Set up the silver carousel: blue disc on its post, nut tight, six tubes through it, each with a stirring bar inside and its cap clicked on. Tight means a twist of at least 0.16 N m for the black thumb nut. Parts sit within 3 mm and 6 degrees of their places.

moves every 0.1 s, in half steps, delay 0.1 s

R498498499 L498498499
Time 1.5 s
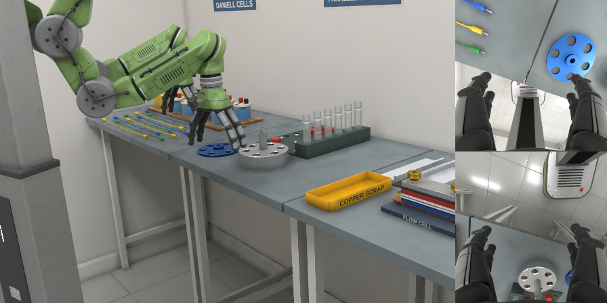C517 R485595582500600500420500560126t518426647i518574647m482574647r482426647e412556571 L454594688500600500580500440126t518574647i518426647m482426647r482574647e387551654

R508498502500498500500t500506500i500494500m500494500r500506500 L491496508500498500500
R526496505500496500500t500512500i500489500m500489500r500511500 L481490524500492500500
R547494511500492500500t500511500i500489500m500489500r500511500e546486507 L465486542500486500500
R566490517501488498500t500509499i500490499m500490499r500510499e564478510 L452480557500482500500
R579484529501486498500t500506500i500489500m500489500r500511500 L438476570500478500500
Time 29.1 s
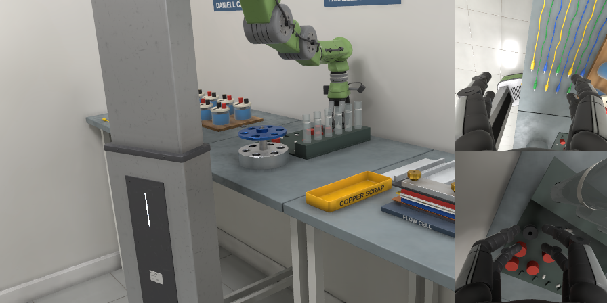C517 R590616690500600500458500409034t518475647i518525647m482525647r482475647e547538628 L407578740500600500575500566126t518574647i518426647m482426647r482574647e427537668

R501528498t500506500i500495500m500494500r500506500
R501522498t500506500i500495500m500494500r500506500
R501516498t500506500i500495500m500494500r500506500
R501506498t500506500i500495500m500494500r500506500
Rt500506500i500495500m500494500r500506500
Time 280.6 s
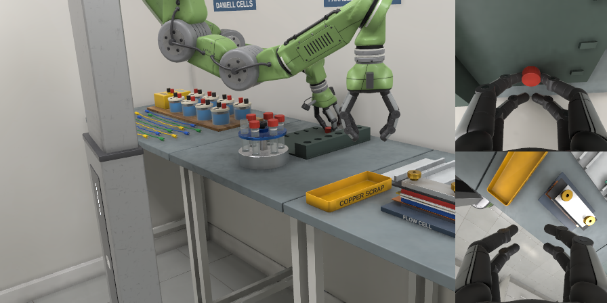C517 R569577514500600500597500476042t519472646i518529646m482529647r482471647e506542548 L586621703530594515455500589024t518520646i518479646m482494641r482505641e496539672

L496496501
L496484501500498500500i500524491m500507497
L494472500t500485494i500523491m500506498r500494498
L481462488501494496500t500486495i500520493m500503499r500497499
L465456474502488493500t500488496i500518494m500502500r500498500
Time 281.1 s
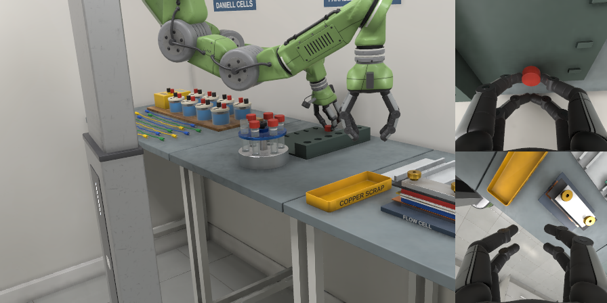C517 R569577514500600500597500476042t519472646i518529646m482529647r482471647e506542548 L586617703530594516453500588024t518520646i518480647m482493642r482506642e493541671

L447452460504484493500t500489496i500517494m500501500r500499500
L437446452506482492500t500490496i500515495m500499500r500501500
L428446444506482492500t500491497i500514496m500498501r500502501
L423446439506482492500i500512496m500497501r500503501
L421448437506482492500t500490497i500514495m500499500r500501500
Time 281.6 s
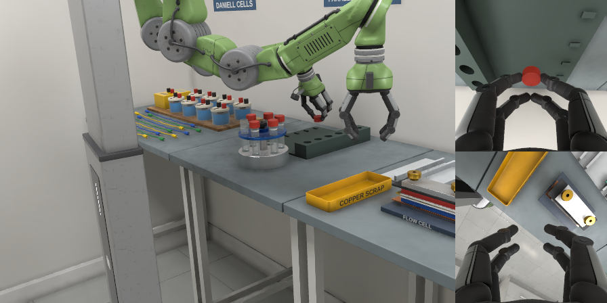C517 R569577514500600500597500476042t519472646i518529646m482529647r482471647e506542548 L571604690534591525441500581025t518520647i518479647m482491643r482507643e471551660

L420448435506480492500r500499500
L420450433506480492500i500515495m500502499r500498499
L418452434507480494500t500488496i500516495m500503499r500497499
L418454434507482494500t500489496m500502499r500498499
L417454432507482494500i500515495r500499500
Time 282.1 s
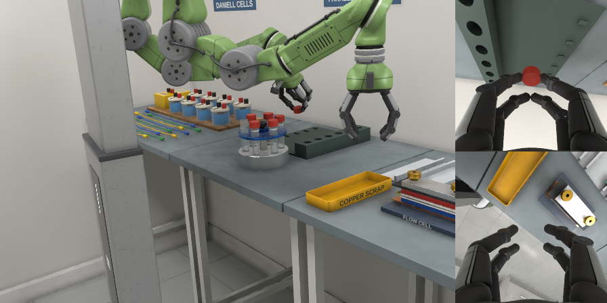C517 R569577514499600500597501476042t519472646i518529646m482529647r482471647e506542548 L552592675535587535429500571025t518521647i518479647m482492643r482507642e454554654

L417458430507480494500i500514495m500499500r500501500
L417460430507480494500t500490497i500514496e455482501
L417462430509480496500
L415466431509480496500t500489496i500515495m500501500r500499500
L414472429509480496500i500516495
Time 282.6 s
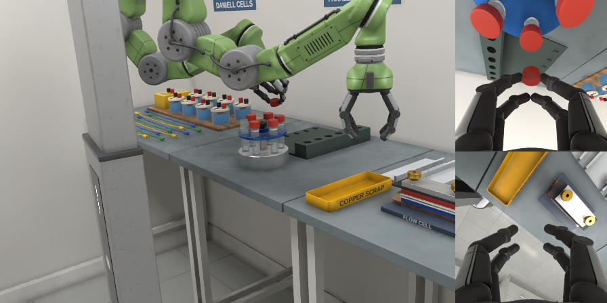C517 R569577514500600500597500476042t519472646i518529646m482529647r482471647e506542548 L529580655533581548417500556025t518520647i518479647m482491643r482507642e439550654

L417476430507482496500
L424488434507482496500t500490497i500515495
L432500443507482496500i500514495m500499500r500501500
L448516455508486498500t500491497e505468495
L462528470506488499500i500513496m500498501r500502501e505476495
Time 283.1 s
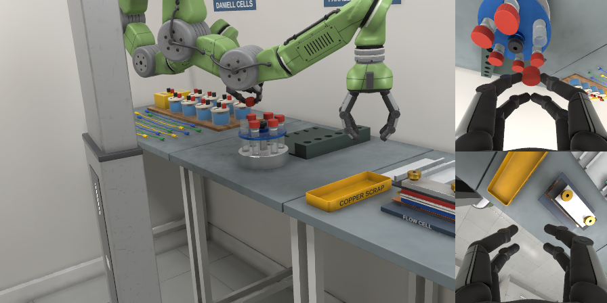C517 R569577514500600500597500476042t519472646i518529646m482529647r482471647e506542548 L509576638529576559410501543025t518520647i518479647m482491643r482507643e438543655

L478530485t500491497i500512496e505492495
L491524496t500490497i500514496m500500501r500501500e501502498
L496514501m500501500r500499500
Lt500491497i500513496
L498500500500500500500m500499500r500501500
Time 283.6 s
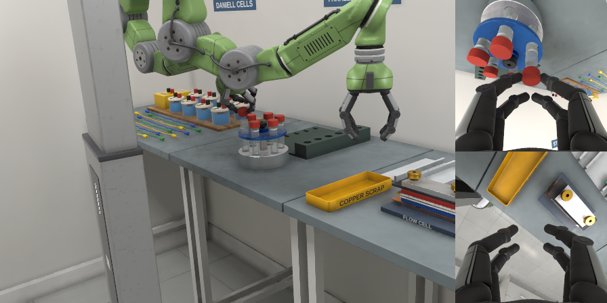C517 R569577514500600500597500476042t519472646i518529646m482529647r482471647e506542548 L506582635526574562408500539025t518520647i518479647m482491644r482508643e438542655

Lt500492497i500512496m500498500r500502500
L498498500t500493498i500510497m500497501r500503501
Li500511497
Lt500491497i500514496m500501500r500499500
Lm500503499r500497499
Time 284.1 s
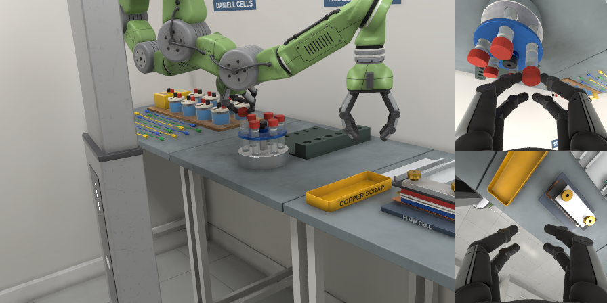C517 R569577514500600500597500476042t519472646i518529646m482529647r482471647e506542548 L506582635526574562408500539025t518521647i518479647m482490644r482508643e438542654

Lm500502499r500498499
Li500512496
Lt500492497i500511496m500498500r500502500
Li500511497
L496502501r500502501
L496510499t500490496i500515495m500503499r500497499
L495520495t500487495i500520492m500508497r500492497
L495518497t500486495i500521492
L496510499
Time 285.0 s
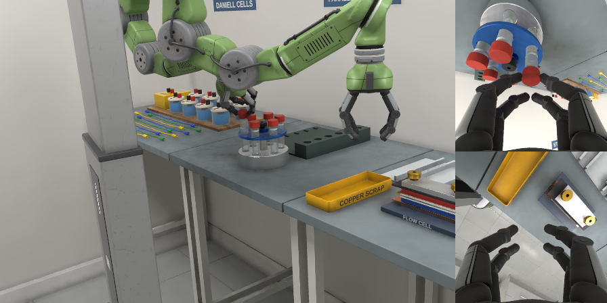C517 R569577514500600500597500476042t519472646i518529646m482529647r482471647e506542548 L505585635526574562408500539025t518520646i518479647m482493642r482506642e438544654

L499504504t500488496i500519494m500502499r500498499
L500502508496500501500t500489496i500517494m500501499r500499499
L501502512487500505500i500516495m500501500r500500501
L501502514476500510500t500490497i500515495m500499500r500501500
L503502514468500514500i500516495
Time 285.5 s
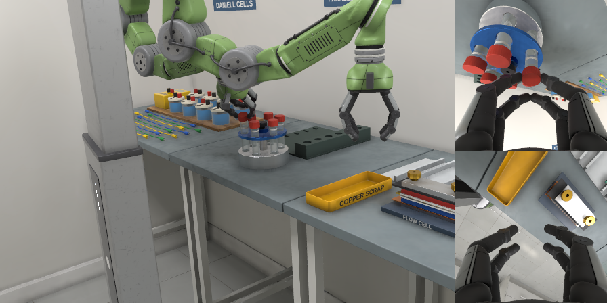C517 R569577514500600500597500476042t519472646i518529646m482529647r482471647e506542548 L506586636525577559408500539025t518520646i518479647m482492642r482506642e437545655

L503504512465500515500i500515495
L502506510466500513500
L500506506472500511500
L497506503485500506500
L496506501t500489496i500516495m500501500r500499500
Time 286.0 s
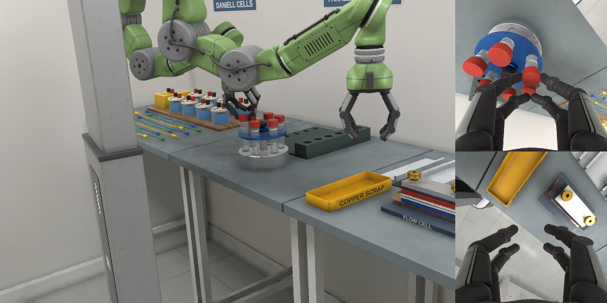C517 R569577514500600500597500476042t519472646i518529646m482529647r482471647e506542548 L507588638514594532408500539025t518520647i518479647m482492642r482507642e434548657

L498504500500500500500
L498502500
hold
hold
L498502500t500492497i500512496
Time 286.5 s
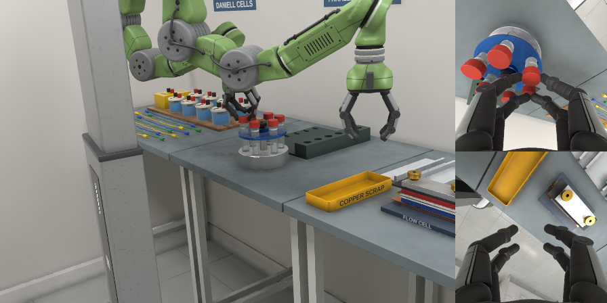C517 R569577514500600500597500476042t519472646i518529646m482529647r482471647e506542548 L506589637514594532408500539025t518520647i518479647m482492642r482507642e434548657

L498504500t500497499i500504499
L498504500t500501500i500499500m500499500r500501500
L497504503t500501500i500499500m500498500r500502500
Lt500502500i500499500m500497500r500503500
L496502501t500502500i500498500m500497500r500503500
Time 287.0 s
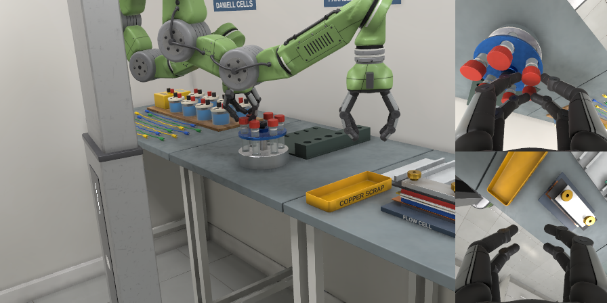C517 R569577514500600500597500476042t519472646i518529646m482529647r482471647e506542548 L507590637514594532408500539029t518522647i518477647m482491642r482508642e434549657

Lt500505500i500495500m500492502r500509502
Lm500488503r500513503
Lt500502500i500498499m500488503r500513503
Lm500491502r500509502
L499496502t500497500i500504500m500500502r500500502
